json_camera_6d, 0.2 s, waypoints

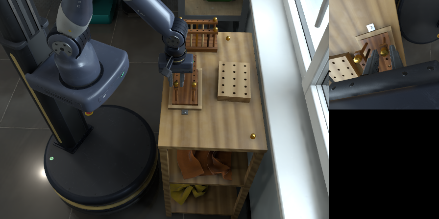R 41 -94 1156, 4 60 80, -100 -3 7, 26. Base. Camera 992, -4 -60 -80
{"arm": {"position": [0.041, -0.094, 1.156], "rotation": [-0.066, 0.802, -0.594, -0.997, -0.028, 0.074], "gripper": 0.026}, "base": [0.000, 0.000, 0.000]}

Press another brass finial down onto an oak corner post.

{"arm": {"position": [0.041, -0.095, 1.155], "rotation": [-0.075, 0.801, -0.595, -0.996, -0.035, 0.078], "gripper": 0.026}, "base": [0.000, 0.000, 0.000]}
